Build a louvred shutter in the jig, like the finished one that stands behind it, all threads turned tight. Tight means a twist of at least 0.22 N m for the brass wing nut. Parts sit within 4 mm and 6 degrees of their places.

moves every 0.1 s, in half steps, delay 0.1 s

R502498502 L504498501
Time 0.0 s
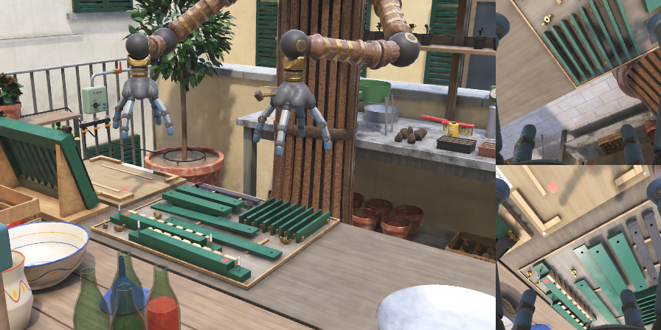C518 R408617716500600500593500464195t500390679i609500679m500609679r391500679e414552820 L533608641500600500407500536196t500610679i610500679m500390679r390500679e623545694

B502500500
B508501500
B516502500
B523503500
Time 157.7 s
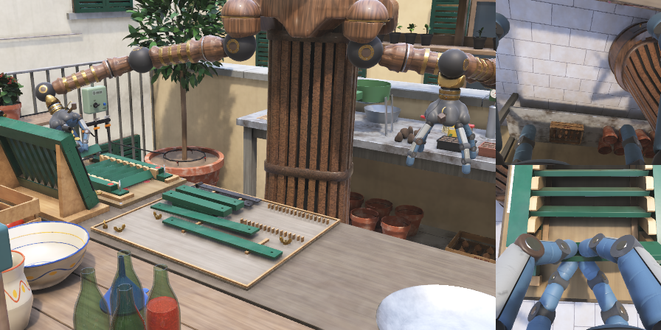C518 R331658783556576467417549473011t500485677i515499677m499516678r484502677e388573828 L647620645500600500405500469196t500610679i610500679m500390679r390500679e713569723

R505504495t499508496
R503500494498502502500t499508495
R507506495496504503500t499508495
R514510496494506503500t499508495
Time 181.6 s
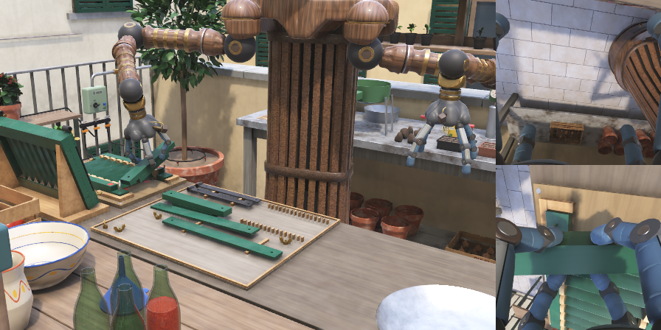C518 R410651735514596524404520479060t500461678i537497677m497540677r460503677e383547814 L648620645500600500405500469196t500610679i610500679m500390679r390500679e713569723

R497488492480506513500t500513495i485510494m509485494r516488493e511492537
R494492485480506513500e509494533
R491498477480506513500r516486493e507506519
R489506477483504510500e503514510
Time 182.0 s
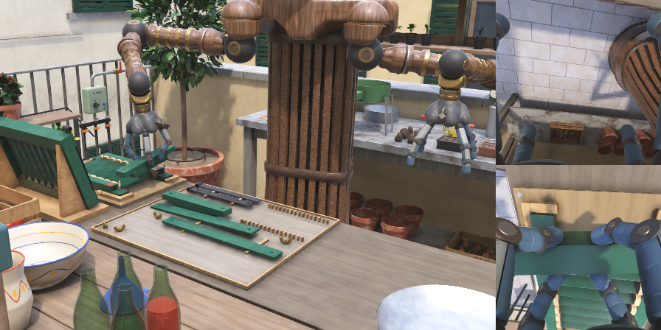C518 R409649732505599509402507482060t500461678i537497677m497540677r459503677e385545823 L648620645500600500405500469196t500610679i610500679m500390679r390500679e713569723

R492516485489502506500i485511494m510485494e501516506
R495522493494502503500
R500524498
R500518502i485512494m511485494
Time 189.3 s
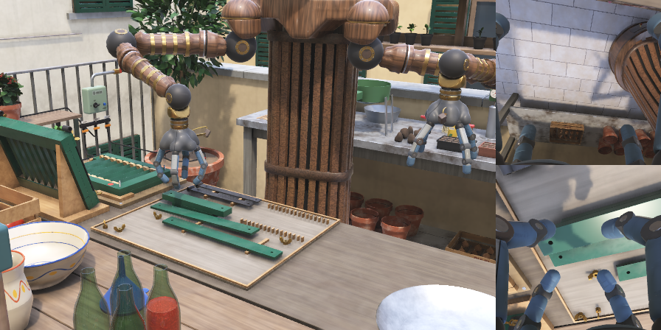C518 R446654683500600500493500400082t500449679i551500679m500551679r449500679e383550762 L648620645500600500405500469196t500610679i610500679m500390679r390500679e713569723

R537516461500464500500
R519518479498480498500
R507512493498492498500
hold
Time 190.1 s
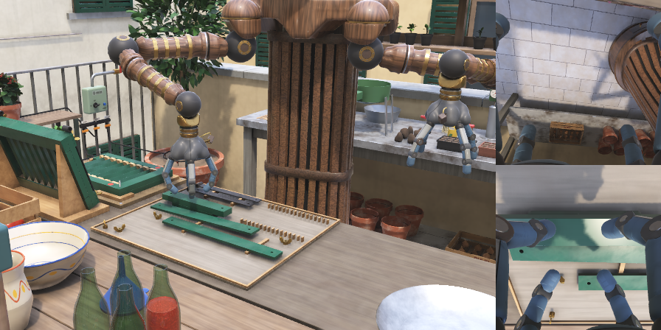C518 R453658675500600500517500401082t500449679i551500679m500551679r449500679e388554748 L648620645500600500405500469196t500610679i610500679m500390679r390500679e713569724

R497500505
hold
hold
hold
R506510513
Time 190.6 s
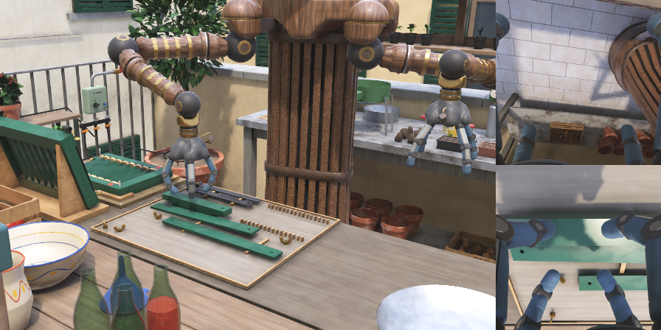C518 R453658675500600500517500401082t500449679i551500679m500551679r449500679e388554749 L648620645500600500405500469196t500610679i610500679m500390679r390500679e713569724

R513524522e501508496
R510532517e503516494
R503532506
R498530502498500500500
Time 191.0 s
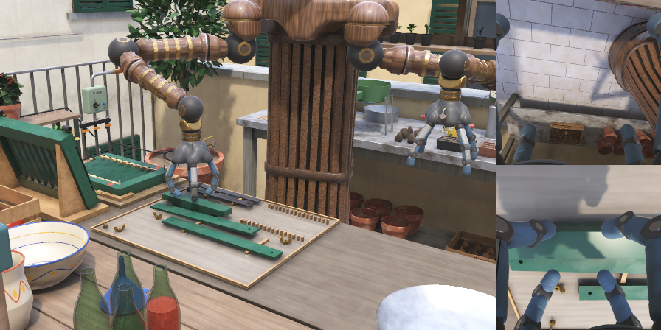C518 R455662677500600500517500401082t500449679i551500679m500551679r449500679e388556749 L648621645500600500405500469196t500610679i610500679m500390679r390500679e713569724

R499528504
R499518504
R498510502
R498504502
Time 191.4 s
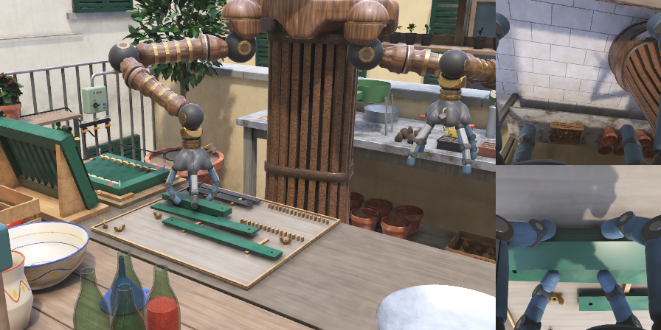C518 R455669678500600500517500401082t500449679i551500679m500551679r449500679e388560748 L648620645500600500405500469196t500610679i610500679m500390679r390500679e713569724

hold
hold
Rt500504500i498500500m500497500r503500500
Rt500506500i495500500m500495500r505500500
Rt500506500
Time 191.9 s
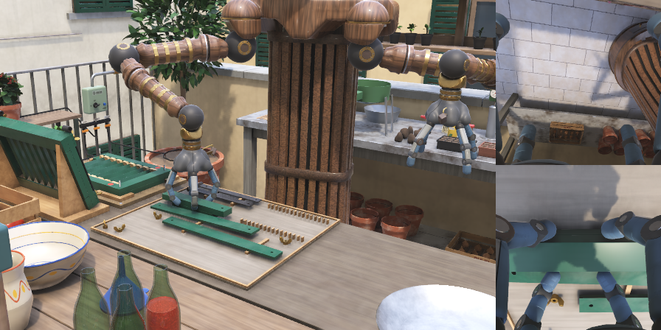C518 R455669678500600500517500401079t500451679i550500679m500550679r450500679e388561748 L648620645500600500405500469196t500610679i610500679m500390679r390500679e713569724

Rt500506500i495500500m500495500r505500500
Rt500506500i495500500m500495500r505500500
Rt500501499m500495500r505500500
Ri495500500m500499500r500499500
R500500502t500505499i496500499m500496499r504499499
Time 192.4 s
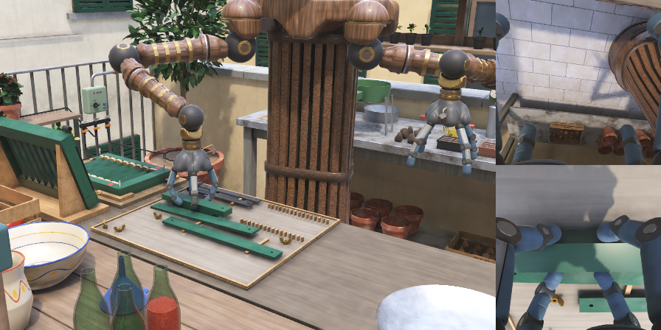C518 R455669678500600500517500401067t500457679i544500679m500544679r456501679e388561748 L648620645500600500405500469196t500610679i610500679m500390679r390500679e713569724

Rt500512497i489501496m500489496r512499496
Rt500516495i482501493m501481493r520499492
R498496502t500515494i481501492m501480492r522499491
R498480502i484502494m503482493r521496492
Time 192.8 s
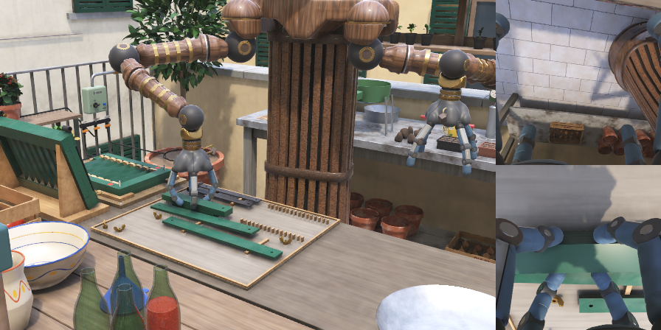C518 R455669678500600500517500401059t500462678i539498677m497540678r458503678e388561748 L648620645500600500405500469196t500610679i610500679m500390679r390500679e713569724

R497462505500498500500i485505494m505484493r520493492
R478446519500492500500i486506495m505484494r519491493e489454524
R457434536500486500500i486507494
R435448553500478500500
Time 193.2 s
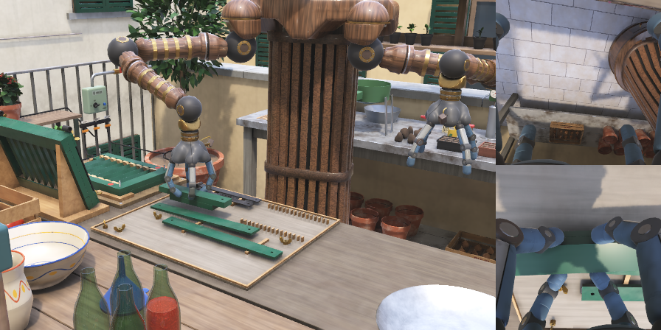C518 R452660680500600500521500402057t500462678i538497677m497539677r459505678e387555751 L648620645500600500405500469196t500610679i610500679m500390679r390500679e713569724

R418470564500472500500i486508494m506484494r519489492e477462594
R412482567500470498500e481462599
R413482569502472500500i486509494m507484494r519488492
R415482568502472500500
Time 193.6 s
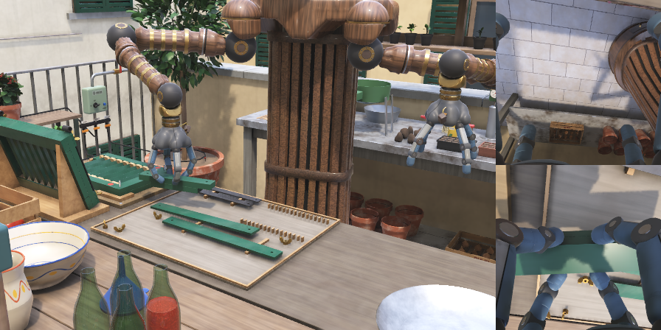C518 R434654694500600499541499409057t500462678i538497677m497539677r459504678e381545772 L648620645500600500405500469196t500610679i610500679m500390679r390500679e713569724

R414482566500470500500i486510494r518487492e498468601
R413482569500470500500e505466594
R413482569500472500500e509468594
R413484569500472500500i486511494m509484494r519486492e514474585
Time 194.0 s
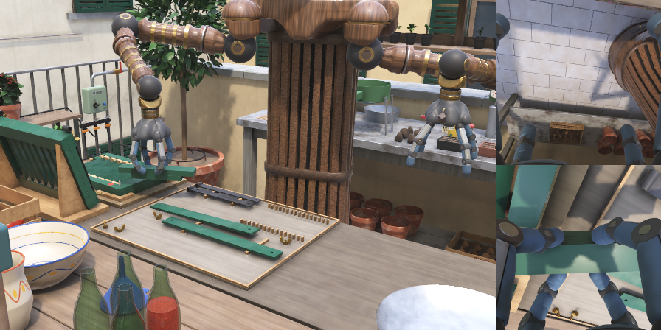C518 R415650708501600500561499420057t500462678i538497677m497539677r459504678e381538795 L648620645500600500405500469196t500610679i610500679m500390679r390500679e713569724

R414486566500470502500e515478581
R414486566500470502500e518480574
R413488569502470500500i486512494m510484493r519485492e520484570
R415492568502470500500e519492566
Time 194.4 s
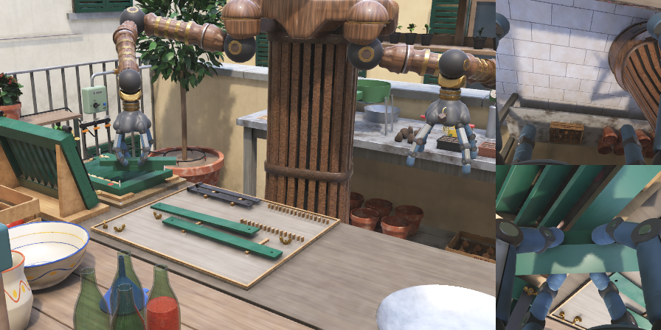C518 R395647723501600500577499436058t500462678i538498677m497539677r459504678e385532815 L647620645500600500405500469196t500610679i610500679m500390679r390500679e713569723

R415492568500470502500e521494562
R415494568500472502500t499512495i486513494m511484493e520498556
R415496568500472500500e519502548
R415496568500470500500e518504544
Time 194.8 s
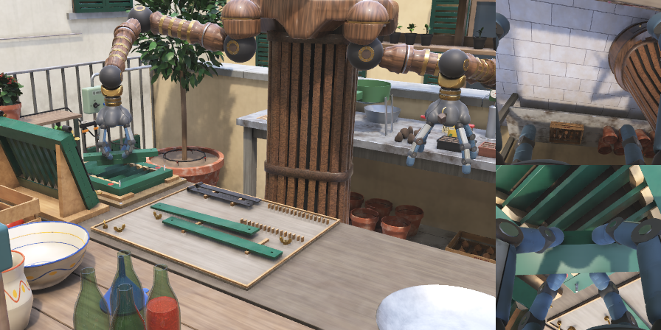C518 R376646738501600500589499455058t500462678i538498677m497539677r459503678e389531830 L647620645500600500405500469196t500610679i610500679m500390679r390500679e713569723

R413498569500470502500e515510536
R414500566500470502500t499512495m512484493e512512531
R414502566500470502500e510516525
R415502568500470502500e509516523
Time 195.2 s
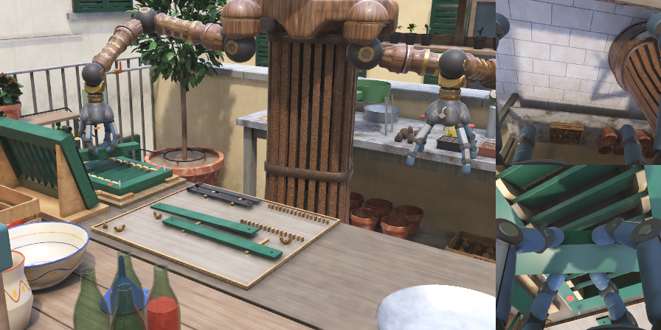C518 R356647753501600500597499477058t500462678i538498677m497539677r459503678e393533839 L647620645500600500405500469196t500610679i610500679m500390679r390500679e713569723

R415502568500470502500e506516517
R415502568500470502500t499512495m513484493e504520514
R416504566500472502500e501524510
R422510561502474502500e496528501
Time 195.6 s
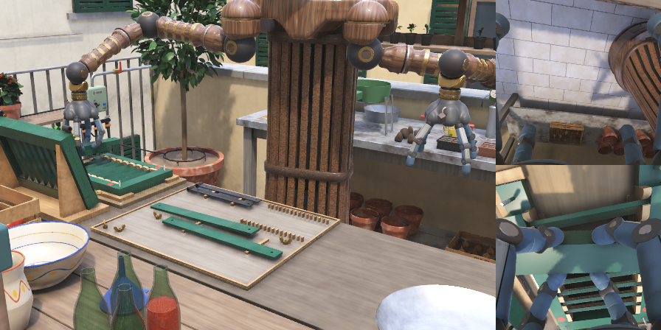C518 R337648768501600500600499500058t500462678i538498677m497539677r459503678e395538844 L647620645500600500405500469196t500610679i610500679m500390679r390500679e713569723

R431518556502476502500e496530499
R457528536500484502500e493530495
R482528517500492502500e495520495
R496516503
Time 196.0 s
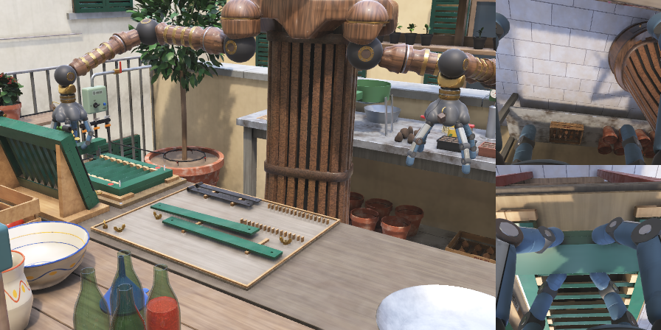C518 R324653778502600500599498515058t500462678i538498677m497539677r459503678e394545845 L647620645500600500405500469196t500610679i610500679m500390679r390500679e713569723

hold
Rt499512495m514484493 L504500501
Rt499512495
Rt499512495
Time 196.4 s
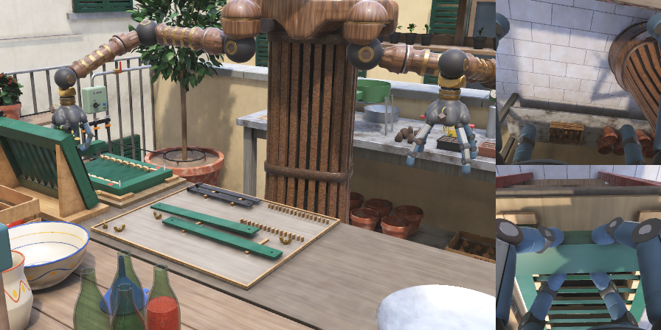C518 R324655778501600501599499516058t500462678i538498677m497539677r459504678e394546844 L647620645500600500405500469196t500610679i610500679m500390679r390500679e713569723

Rt499512495
R504496501t499512495
Rt499512495
Rt499512495
R504496499t498512495
Rt498512495
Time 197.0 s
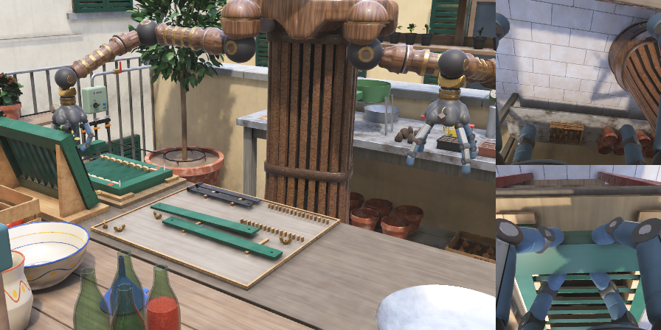C518 R324655778501600501599499516058t500462678i538498677m497539677r459504678e394546844 L647620645500600500405500469196t500610679i610500679m500390679r390500679e713569723

Rt498512495
Rt498512495
R504498501498502502500t498512495
R504500499496504503500t498512495
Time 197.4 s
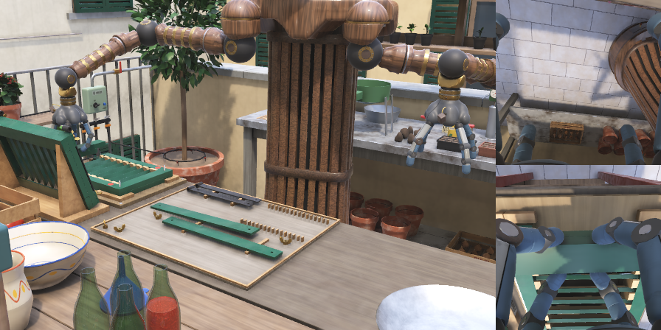C518 R324655778500600501599500515058t500462678i538498677m497539677r459504678e394546844 L647620645500600500405500469196t500610679i610500679m500390679r390500679e713569723

R504502499496504503500t498512495
R506502499t498512495
R506504503500502502500t498512495
R507504505500504500500t498512495
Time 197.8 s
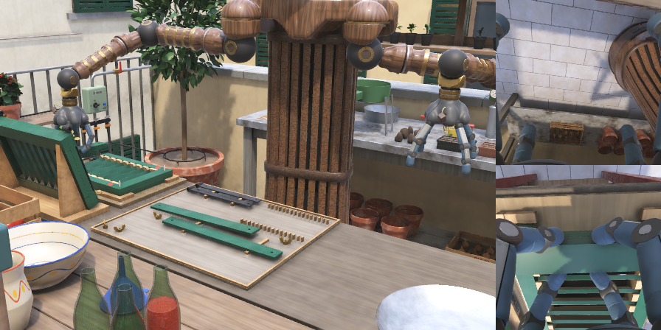C518 R325656777499600499599502513058t500462678i538498677m497539677r459504678e395547846 L647620645500600500405500469196t500610679i610500679m500390679r390500679e713569723

R507504505t498512495
R506502503t498512495
R504502499500498500500t498512495
R504504497t498512495
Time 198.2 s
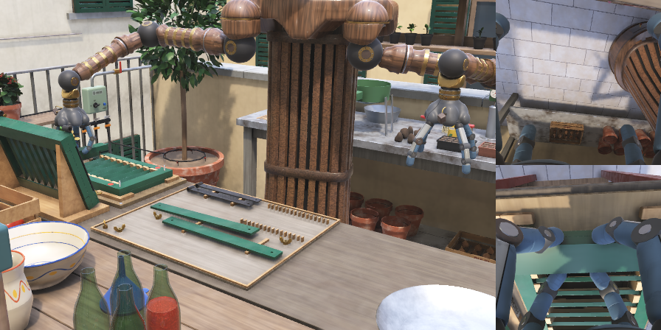C518 R325657778499600499599501512058t500462678i538497677m498539677r459504678e395547846 L647620645500600500405500469196t500610679i610500679m500390679r390500679e713569723

R502504498502498500500t498512495
R502502500t498512495
R500502502502500498500t498512495
Rt498512495
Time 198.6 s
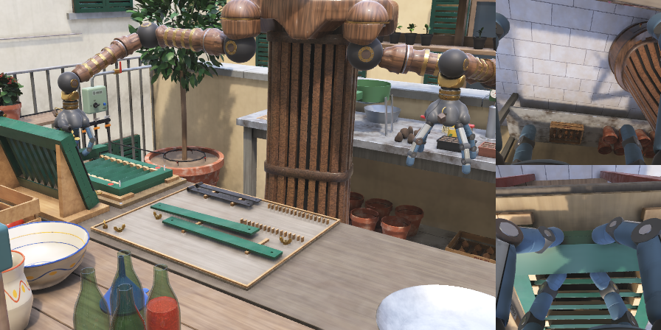C518 R325659777499600500599501513058t500462678i539498677m498539677r459504678e395548845 L647620645500600500405500469196t500610679i610500679m500390679r390500679e713569723

R502496502502500500500t498512495
Rt498512495
Rt498512495
Rt498512495
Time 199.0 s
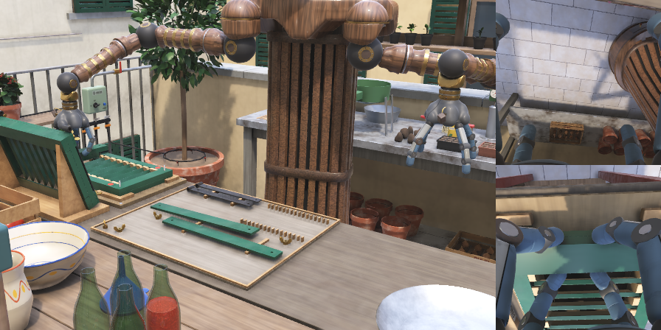C518 R325659778500600501599500513058t500462678i538498677m498539677r459504678e394548844 L647620645500600500405500469196t500610679i610500679m500390679r390500679e713569723

R500502502499500496500t498512495
R498510502499500492500t498512495
R496514503499500490500t498512495
R498512502499500492500t498512495
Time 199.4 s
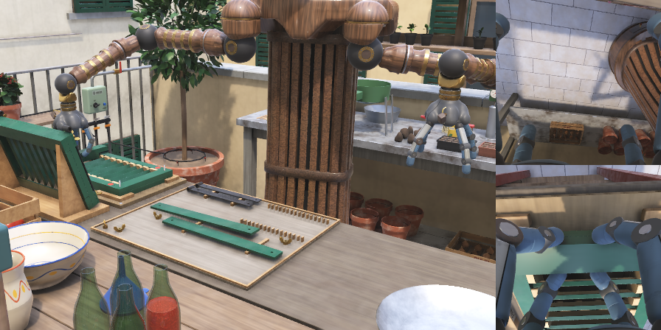C518 R325661778504600500599496513058t500462678i539498677m498539677r459504678e393550843 L647620645500600500405500469196t500610679i610500679m500390679r390500679e713569723

R500508500t498512495
R500502498498500500500t498512495e497500494
R500500500496500503500t498512495
R502500500t498512495
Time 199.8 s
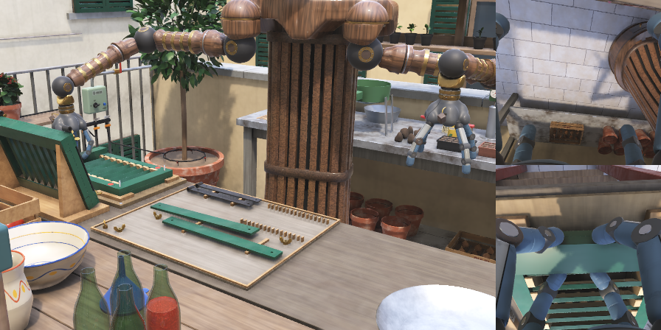C518 R324663777507600499599494513058t500462678i538498677m498539677r459504678e392553842 L647620645500600500405500469196t500610679i610500679m500390679r390500679e713569723

R502504502499500504500t498512495
R504510501501500506500t498512495
R506512503503500506500t498512495
R506510501503500508500t498512495
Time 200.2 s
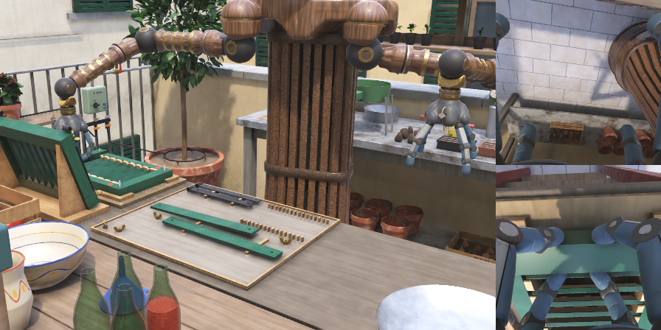C518 R325665777503600499599497513058t500462678i539498677m498539677r459504678e393553843 L647620645500600500405500469196t500610679i610500679m500390679r390500679e713569723

R506506501t498512495
Rt498512495
R504498501500500502500t498512495
Rt498512495
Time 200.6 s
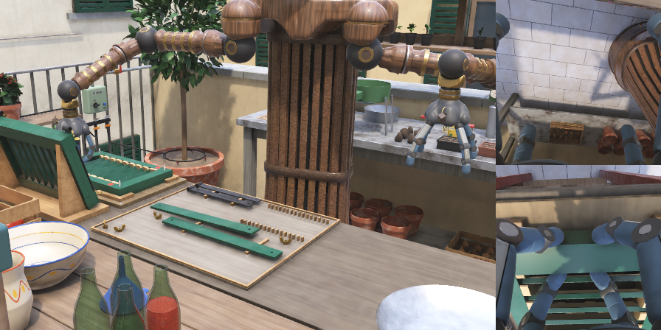C518 R325667778500600500599500513058t500462678i539498677m498539677r459504678e393553843 L647620645500600500405500469196t500610679i610500679m500390679r390500679e713569723

Rt498512495
R502498502t499506498i493504498m504492498r509496497
R502500502t500501500i499500500m500499500r501500500
R502500502t500499500i501500500m500501500r499500500
Rt500498500i502501500m501502500r499499500
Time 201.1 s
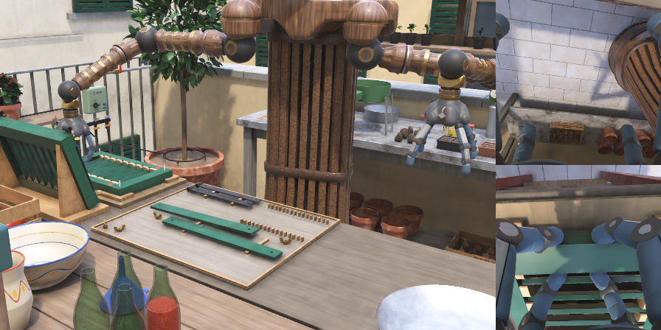C518 R325667778500600500599500513059t500461678i539497677m497540678r459504678e393553844 L647620645500600500405500469196t500610679i610500679m500390679r390500679e713569723

R502496500500500500500i503501500m502502500r498499500
R502494500t500498500i503501500m502503500r498499500
Rt500491500i509503501m502508501r492497500
R502492502t500490500i509503501m502509501r492496500
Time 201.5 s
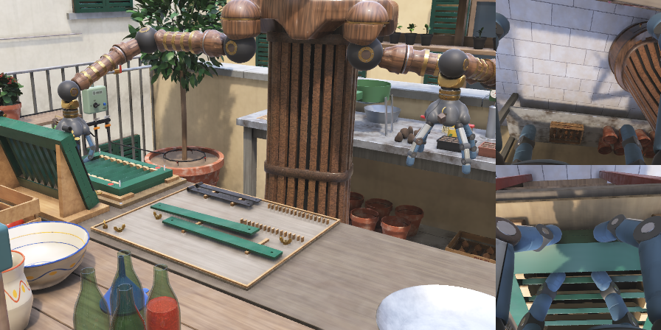C518 R325667777500600500599500513065t500458679i542497678m498543678r456504678e393553843 L647620645500600500405500469196t500610679i610500679m500390679r390500679e713569723

R502482502t500493500i507502501m502507501r494497500
R502466502t500498500i502501501m501506501r496498501e500476500
R502456502m501501500r500499500
R502452502t500501500i500501500r501500500
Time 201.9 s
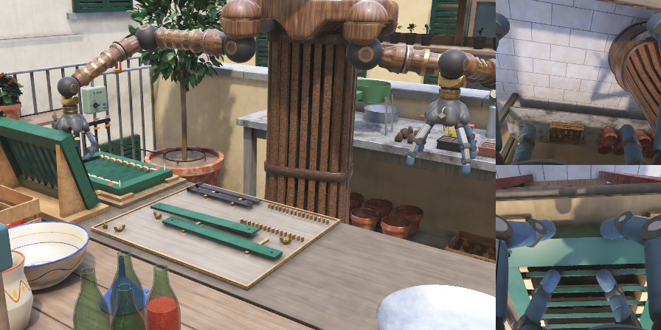C518 R325662778500600501599500513081t500449679i550499679m500551679r449500679e394551844 L647620645500600500405501469196t500610679i610500679m500390679r390500679e713569723

R502464502m500499500
R502482500r501500500
hold
hold
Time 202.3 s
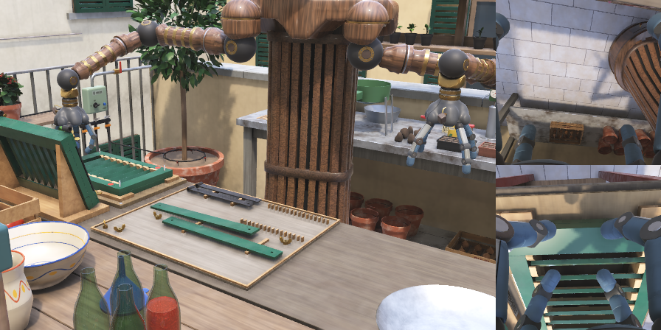C518 R325656777500600500599500513080t500450679i550500679m500550679r450500679e394547845 L647620645500600500405500469196t500610679i610500679m500390679r390500679e713569723

hold
R502496502 L502496502
R502486502e497484496 L502488502e500488500
R502472502e497470496 L502476502e500476500
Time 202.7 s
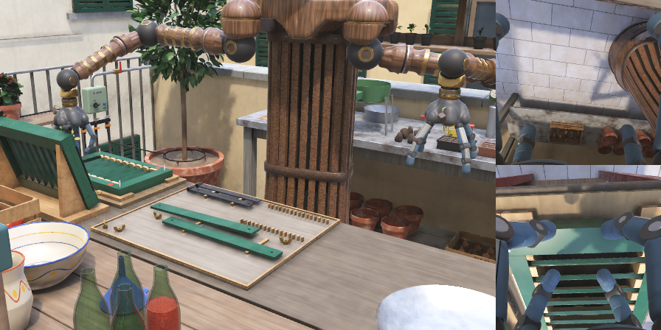C518 R325656777500600500599500513080t500450679i550500679m500550679r450500679e394547845 L647619645500600500405500469196t500610679i610500679m500390679r390500679e713569723

R500462502e497462496 L502464502e500464500
R502454502e500458498 L502456502e500456500
R502444502e500450500 L502446502e500450498
R502444502e500450500 L502446502e500450498
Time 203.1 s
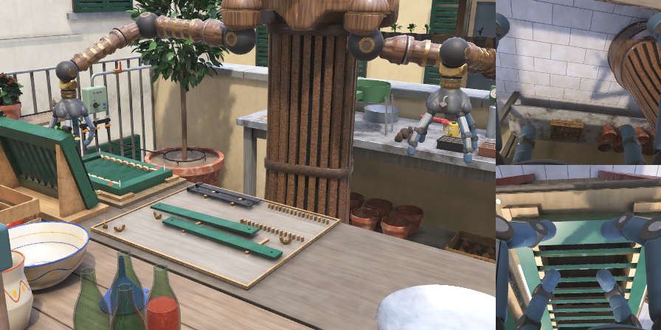C518 R325647777500600500599500513080t500450679i550500679m500550679r450500679e394538845 L647611645500600500405500469196t500610679i610500679m500390679r390500679e713561723

R502448502e500454498 L502450502e500452498
R502454502e500456498 L502456502e500456500
R502454502e500456498 L502456502e500456500
R502454502e498458498 L502456502e500458500
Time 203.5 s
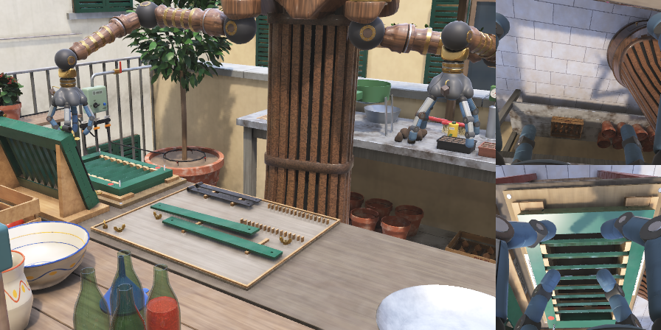C518 R325636777500600500599500513080t500450679i550500679m500550679r450500679e394527845 L647600645500600500405500469196t500610679i610500679m500390679r390500679e713550723

R502454502e498458498 L502456502e500456500
R502454502e497458496 L502456502e500456500
R502454502e497456496 L502454502e500456500
R502454502e498456498 L502454502e500456498
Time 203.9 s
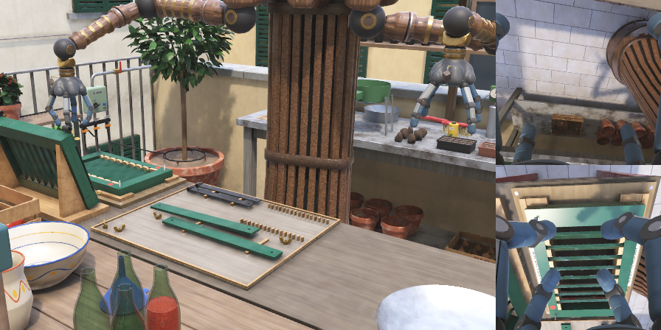C518 R325626777500600501599500513080t500450679i550500679m500550679r450500679e394518845 L647590645500600500405500469196t500610679i610500679m500390679r390500679e713540723

R502456502e498458498 L502458502e500456500
R502462502e497460496 L502464502e500460500
R502472502e497470494 L504476501e500470502
L502488502
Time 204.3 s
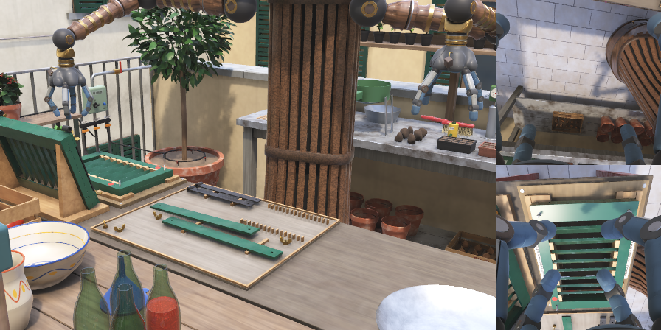C518 R325617778500600500599500513080t500450679i550500679m500550679r450500679e394508845 L647581645500600500405500469196t500610679i610500679m500390679r390500679e713531723

hold
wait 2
R502496502
Rt500499500i501500500m500501500r499500500
R511496492500502500500
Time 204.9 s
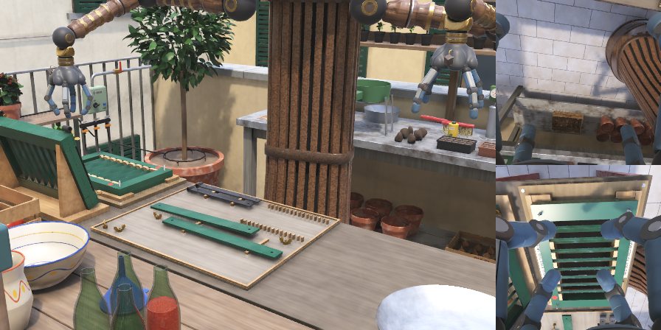C518 R325617777500600500599500513080t500450679i550500679m500550679r450500679e394506845 L647580645500600500405500469196t500610679i610500679m500390679r390500679e713529723

R523494479500506500500
R546492453500514500500
R571492430500520500500e491478481
R587494413500524500500e485472468
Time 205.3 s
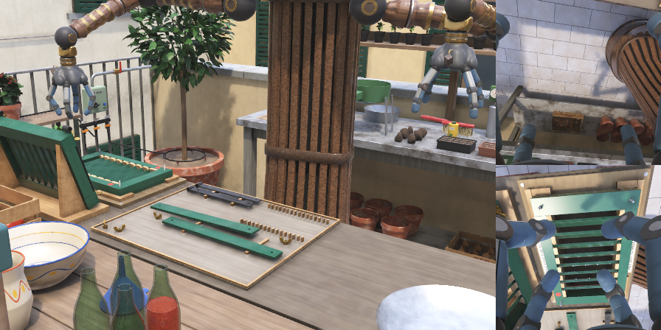C518 R330616772500600500600500507081t500449679i551500679m500551679r449500679e394505844 L647580645500600500405500469196t500610679i610500679m500390679r390500679e713529723

R592494408500526500500
R594492406500526500500
R592492407500526498500e479490450
R592494407500526498500e478488444
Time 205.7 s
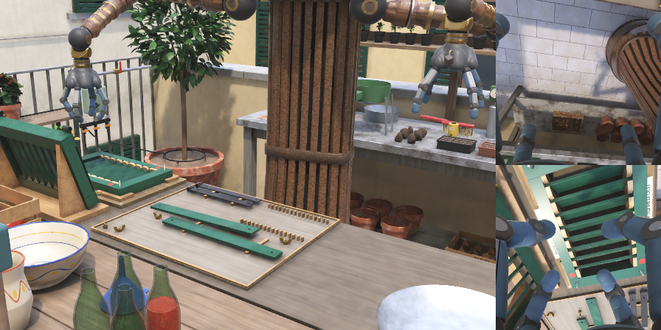C518 R350615752499600501599501488081t500449679i551500679m500551679r449500679e391500837 L647580645500600500405501469196t500610679i610500679m500390679r390500679e713529723

R592494407498526498500e477494439
R592496407498526498500e477502433
R592500407500526498500e475508423
R592506407500526498500e476514414 L502500502
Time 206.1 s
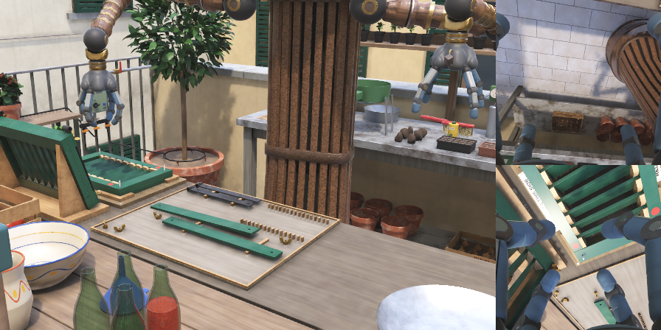C518 R370614730500600501595501468081t500449679i551500679m500551679r449500679e386499823 L647580645500600500405501469196t500610679i610500679m500390679r390500679e713529723

R590510407500526500500e479516408
R590514409498526500500e483524405
R592518408498528498500e487528403
R590520409498526498500e491532394
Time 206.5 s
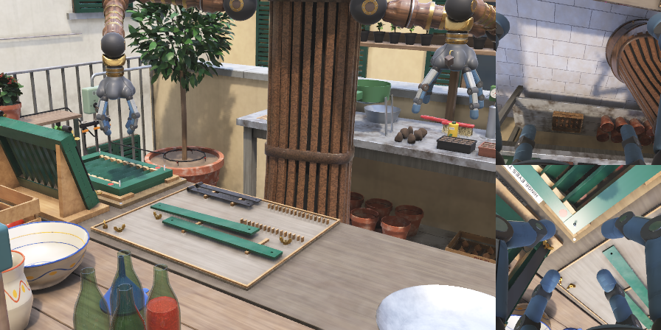C518 R390617709500600501586501450081t500449679i551500679m500551679r449500679e381502803 L647580645500600500405500469196t500610679i610500679m500390679r390500679e713529723

R589526411500526500500e497540389
R589530411500526500500e504544386
R589534411498526500500e511544387
R587534411498524500500e519548388
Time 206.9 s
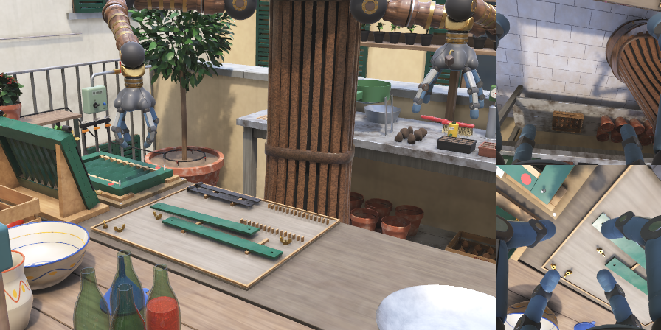C518 R408621691500600501576501435081t500449679i551500679m500551679r449500679e380510778 L648580645500600500405500469196t500610679i610500679m500390679r390500679e713529724

R585538412498524500500e527548387
R587546415498524498500e535552388
R585546416498524500500e542554393
R581548416498524500500e549556398
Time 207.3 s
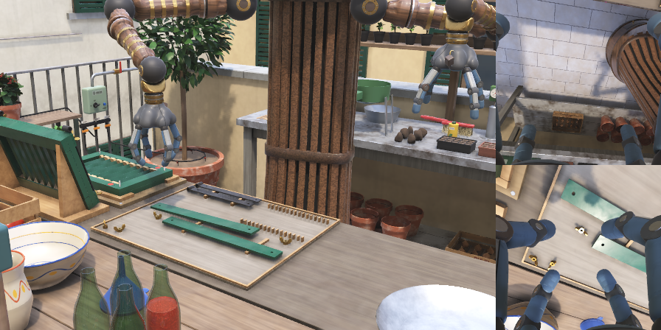C518 R430632668500600501560501420081t500449679i551500679m500551679r449500679e386520753 L648580645500600500405500469196t500610679i610500679m500390679r390500679e713529724

R581550416498524500500e557556399
R583552416498524500500e563554404
R583552416496524501500e572556407
R581550414496524501500e579554412
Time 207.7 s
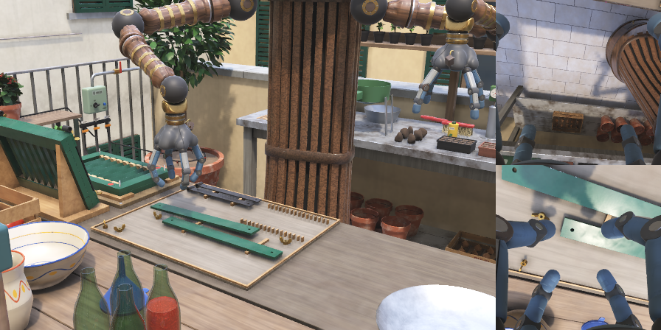C518 R446642651500600502546501411081t500449679i551500679m500551679r449500679e399533730 L648580645500600500405500469196t500610679i610500679m500390679r390500679e713529724

R581550416498524500500e587552415
R578550419498522500500e592546421
R572550421496522501500e595544428
R555544442496516501500e578536449
